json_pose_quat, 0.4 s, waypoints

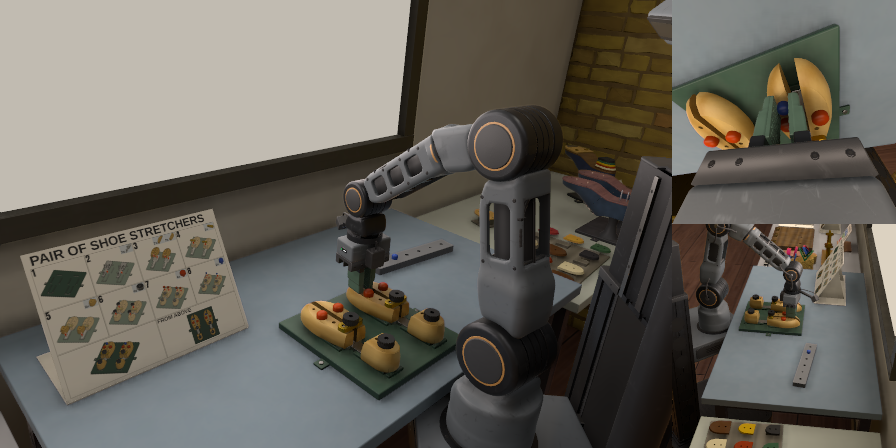R 284 -260 63, 0 0 -100, -78 -62 0, 14. Base. Camera 306 690 600, 3 -92 -40, -100 -6 5
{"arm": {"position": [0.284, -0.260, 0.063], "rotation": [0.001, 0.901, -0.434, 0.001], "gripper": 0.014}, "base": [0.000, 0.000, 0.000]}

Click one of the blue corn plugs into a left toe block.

{"arm": {"position": [0.284, -0.261, 0.062], "rotation": [0.001, 0.901, -0.434, 0.002], "gripper": 0.029}}
